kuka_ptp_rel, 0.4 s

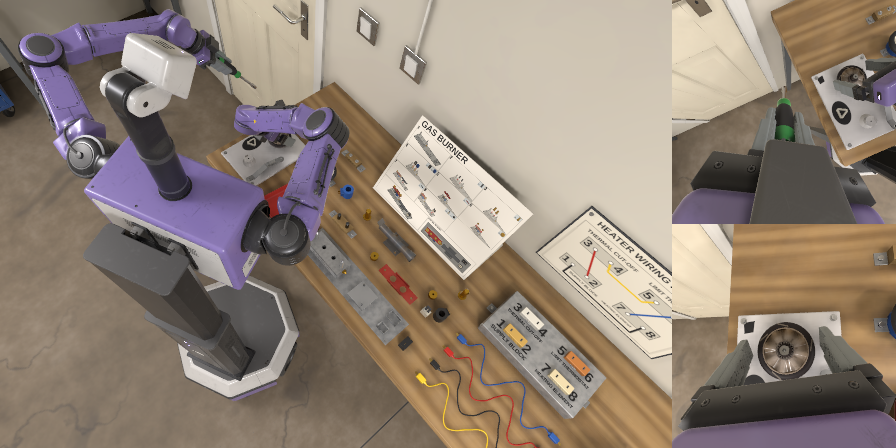R joints 100 -2 55 87 44 80 95, 543 25 57, 54 -18 -82, -32 -95 0, 94. L joints 120 58 53 98 102 51 131, 602 239 211, 40 -42 -82, -85 -50 -16, 25. Torso joints 819. Base. Camera -275 -451 1250, 44 13 -89, 40 -92 7

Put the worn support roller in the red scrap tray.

R: PTP_REL {A1 -0.61, A2 -0.29, A3 -0.26, A4 -0.62, A5 -0.21, A6 -0.11, A7 0.28}
L: PTP_REL {A1 -0.04, A2 -0.06, A3 0.02, A4 -0.07, A5 0.03, A6 0.00, A7 -0.02}
L: GRIP(9.0)
